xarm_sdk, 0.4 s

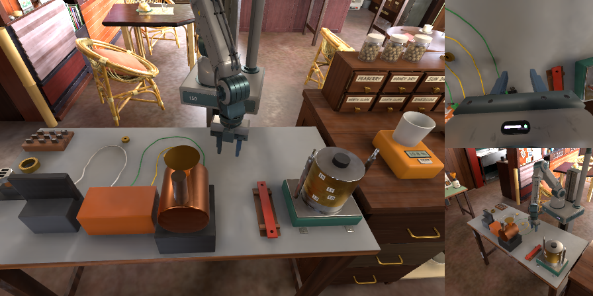R 491 149 115, -1 -1 -100, -3 100 -1, 48. Base. Camera 1046 225 659, -71 -12 -69, -20 98 3
arm.set_servo_cartesian([490.8, 149.1, 115.2, -179.6, -0.3, -178.1])
arm.set_gripper_position(367)
base.move(0.0, 0.0, 0.0)

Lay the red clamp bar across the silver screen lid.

arm.set_servo_cartesian([490.7, 150.5, 115.5, -179.6, -0.3, -178.1])
base.move(13.5, 0.3, 2.9)
